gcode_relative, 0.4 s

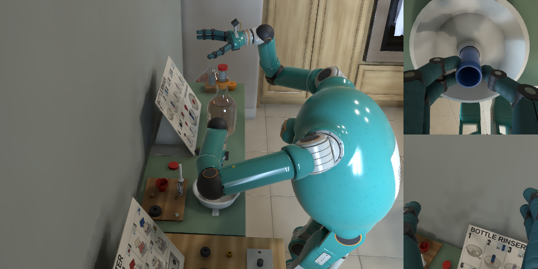R 522 -137 491, 83 55 -7, 55 -82 16, 126, tips 0 -75 146, 12 74 147, -12 74 147. L 393 126 83, 0 0 -100, 4 -100 0, 23, tips 0 20 145, 12 -20 146, -12 -20 147. Base. Camera -11 1469 1269, 27 -77 -57, -95 -32 -1

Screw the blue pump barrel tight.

T2 G91 G1 X-0.6 Y0.1 Z-0.5 A-0.1 B0.1 C-47.1 S7.6
